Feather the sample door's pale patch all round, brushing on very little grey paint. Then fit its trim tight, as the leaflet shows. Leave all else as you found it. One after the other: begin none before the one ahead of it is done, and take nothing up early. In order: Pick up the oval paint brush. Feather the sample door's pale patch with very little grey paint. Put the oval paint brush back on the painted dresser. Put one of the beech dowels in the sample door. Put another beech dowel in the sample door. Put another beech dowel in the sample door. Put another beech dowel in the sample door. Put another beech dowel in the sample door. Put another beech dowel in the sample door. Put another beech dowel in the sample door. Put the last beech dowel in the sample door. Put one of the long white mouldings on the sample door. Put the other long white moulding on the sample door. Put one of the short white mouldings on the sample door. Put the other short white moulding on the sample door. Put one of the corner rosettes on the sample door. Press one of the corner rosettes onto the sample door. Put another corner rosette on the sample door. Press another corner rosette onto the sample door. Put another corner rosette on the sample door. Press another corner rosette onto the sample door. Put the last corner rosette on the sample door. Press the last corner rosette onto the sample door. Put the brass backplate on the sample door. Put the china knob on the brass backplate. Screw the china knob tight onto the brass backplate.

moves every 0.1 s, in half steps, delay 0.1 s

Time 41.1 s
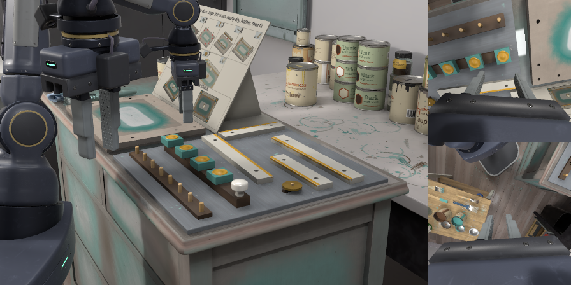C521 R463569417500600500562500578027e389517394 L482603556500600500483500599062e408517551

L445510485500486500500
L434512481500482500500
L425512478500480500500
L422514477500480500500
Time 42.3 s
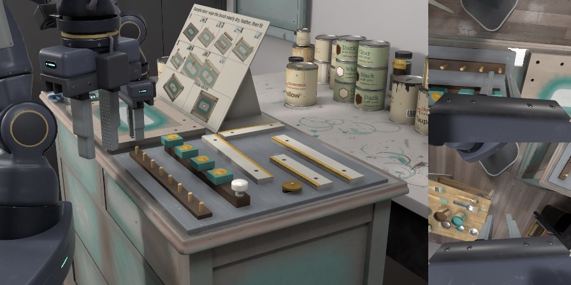C521 R463569417500600500562500578027e389517394 L456612549500600500455500589024e388516540

L497518500
L497536500498500501500
L497536500
L498520501
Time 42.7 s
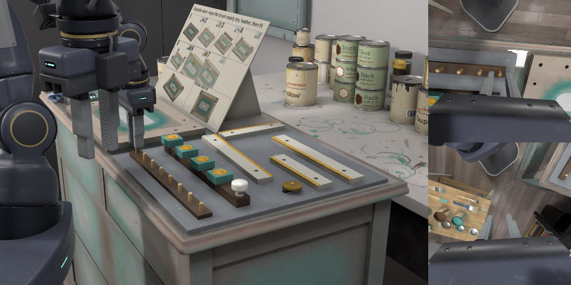C521 R463569417500600500562500578027e389517394 L456618549499600499455500589024e391516542

L498508501
hold
L497500500
L497500500500500500476
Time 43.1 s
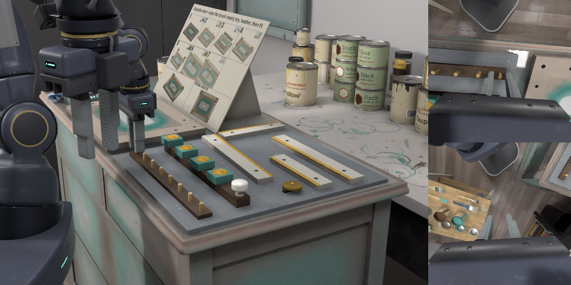C521 R463569417500600500562500578027e389517394 L456619549500600500455500589024e392516542

hold
hold
hold
hold
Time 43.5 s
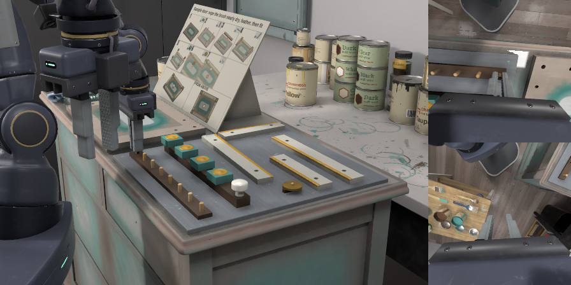C521 R463569417500600500562500578027e389517394 L456619549500600500455500589007e392516542

hold
L500496500
L500482500
L498466501
